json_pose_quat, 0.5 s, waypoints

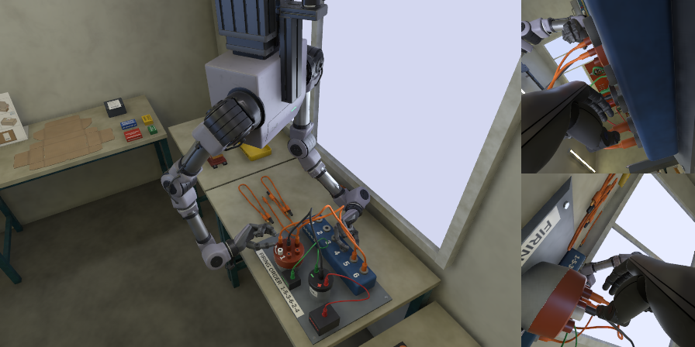R 87 -119 957, 92 39 1, -39 91 14, 28, tips 16 25 124, 22 68 125, 5 68 125, -11 40 66, -27 38 60. L 346 6 936, 67 -70 -23, 69 71 -13, 27, tips 16 -26 125, 22 -68 125, 5 -68 126, -11 -40 66, -27 -38 59. Base. Camera 558 -833 1983, -44 63 -64, 84 53 -6
{"right": {"position": [0.087, -0.119, 0.957], "rotation": [0.685, -0.091, 0.697, 0.191], "gripper": 0.028, "thumb": [0.016, 0.025, 0.124], "index": [0.022, 0.068, 0.125], "middle": [0.005, 0.068, 0.125], "ring": [-0.011, 0.040, 0.066], "little": [-0.027, 0.038, 0.060]}, "left": {"position": [0.346, 0.006, 0.936], "rotation": [0.554, 0.260, 0.740, -0.280], "gripper": 0.027, "thumb": [0.016, -0.026, 0.125], "index": [0.022, -0.068, 0.125], "middle": [0.005, -0.068, 0.126], "ring": [-0.011, -0.040, 0.066], "little": [-0.027, -0.038, 0.059]}, "base": [0.000, 0.000, 0.000]}

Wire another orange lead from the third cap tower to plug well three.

{"right": {"position": [0.068, -0.129, 0.965], "rotation": [0.686, -0.090, 0.696, 0.190], "gripper": 0.025, "thumb": [0.015, 0.026, 0.124], "index": [0.022, 0.067, 0.125], "middle": [0.005, 0.066, 0.126], "ring": [-0.012, 0.040, 0.065]}, "left": {"position": [0.261, 0.052, 0.957], "rotation": [0.626, 0.236, 0.702, -0.244], "gripper": 0.006, "thumb": [0.015, -0.038, 0.125], "index": [0.022, -0.058, 0.125], "middle": [0.005, -0.058, 0.125], "ring": [-0.012, -0.040, 0.066]}}
